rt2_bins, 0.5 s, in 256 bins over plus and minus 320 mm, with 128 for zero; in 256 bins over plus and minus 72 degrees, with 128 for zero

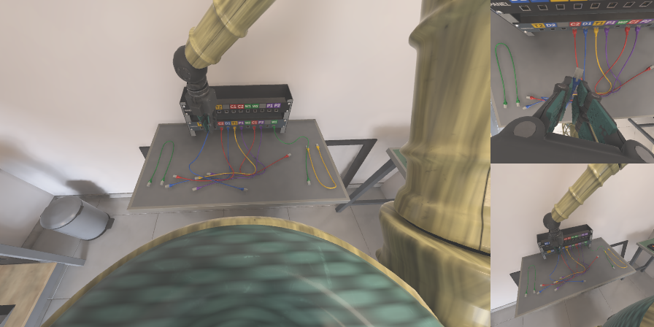R 633 105 231, 12 -4 -99, -34 -94 0, 11. Base. Head -3 54. Camera 124 -3 673, 59 -3 -81, -5 -100 0

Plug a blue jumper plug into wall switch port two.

0 152 146 84 127 126 141 255 128 128 128 128 128
